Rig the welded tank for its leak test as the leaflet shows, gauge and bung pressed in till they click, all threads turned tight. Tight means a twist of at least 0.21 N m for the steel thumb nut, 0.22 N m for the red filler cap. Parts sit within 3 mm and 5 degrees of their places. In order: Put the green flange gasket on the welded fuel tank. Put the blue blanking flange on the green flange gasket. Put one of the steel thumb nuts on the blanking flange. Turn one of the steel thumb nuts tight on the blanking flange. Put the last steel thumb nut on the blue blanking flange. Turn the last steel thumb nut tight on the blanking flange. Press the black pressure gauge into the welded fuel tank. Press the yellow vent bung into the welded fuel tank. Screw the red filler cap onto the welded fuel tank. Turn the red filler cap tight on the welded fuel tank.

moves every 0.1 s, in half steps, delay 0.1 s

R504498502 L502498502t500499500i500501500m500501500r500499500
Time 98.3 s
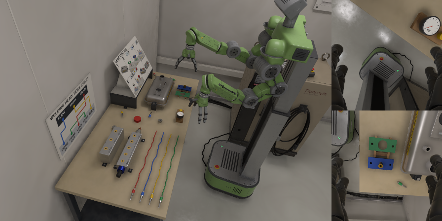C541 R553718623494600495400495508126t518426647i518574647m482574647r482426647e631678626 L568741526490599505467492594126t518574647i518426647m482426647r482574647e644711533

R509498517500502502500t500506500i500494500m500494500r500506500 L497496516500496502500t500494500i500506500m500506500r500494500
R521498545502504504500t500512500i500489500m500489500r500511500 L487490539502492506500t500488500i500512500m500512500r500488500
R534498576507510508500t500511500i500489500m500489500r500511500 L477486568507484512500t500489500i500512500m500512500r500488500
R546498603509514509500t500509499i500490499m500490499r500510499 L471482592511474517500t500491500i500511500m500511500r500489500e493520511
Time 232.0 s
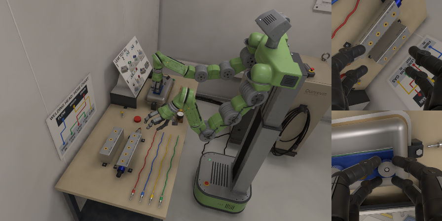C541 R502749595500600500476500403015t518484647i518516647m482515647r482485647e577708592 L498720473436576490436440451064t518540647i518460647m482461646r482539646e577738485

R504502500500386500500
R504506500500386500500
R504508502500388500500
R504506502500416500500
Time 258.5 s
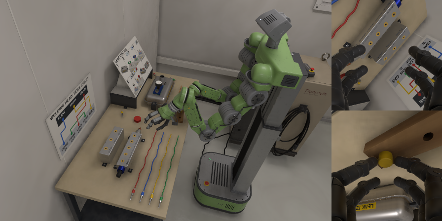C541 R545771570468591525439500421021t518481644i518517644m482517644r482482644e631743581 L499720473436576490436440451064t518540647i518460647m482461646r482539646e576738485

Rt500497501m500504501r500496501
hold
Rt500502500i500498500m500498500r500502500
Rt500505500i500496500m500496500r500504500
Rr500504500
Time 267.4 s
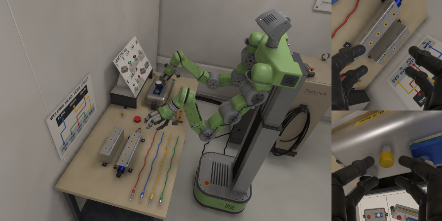C541 R515749628467591523444501417035t518475646i518525646m482522646r482478646e604727599 L499720473436576490436440451064t518540647i518460647m482461646r482539646e577738485

hold
hold
R504486500t500494500i500506500m500506500r500494500
R502472498500498500500t500489500i500511500m500512500r500488500
R501456486502494500500t500489500i500511500
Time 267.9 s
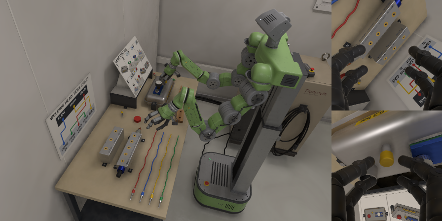C541 R516747628467591523444500417038t518473647i518527646m482526647r482473646e603727599 L498720473436576490436440451064t518540647i518460647m482461646r482539646e577738485

R498446468504484496500
R497438446510450492500
R493436430519414487500m500502500
R494446424525394487500m500501500
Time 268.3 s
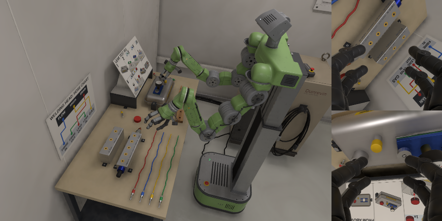C541 R514735618464592518475510404056t518464647i518536646m482535647r482465646e601719597 L499720473436576490436440451064t518540647i518460647m482461646r482539646e577738485

R493456428527392489500
R495468430528392493500
R493472428530392497500
R492482418532392500500
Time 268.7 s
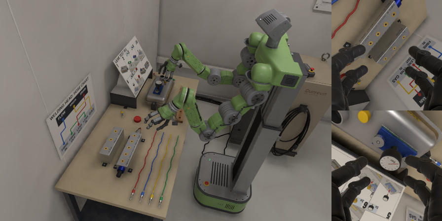C541 R512727602460591507550529418056t518464647i518536646m482536647r482464646e601714593 L499720473436576490436440451064t518540647i518460647m482461646r482539646e577738485

R492492412530396501500
R494508422522424503500e507500478
R497520444512458505500e509508482
R499518472504484502500
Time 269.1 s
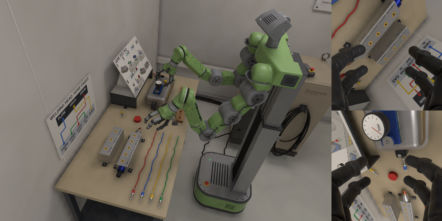C541 R510728587457590500583539460056t518464647i518536646m482536647r482464646e601713589 L498720473436576490436440451064t518540647i518460647m482461646r482539646e577738485

R502508492
hold
hold
hold
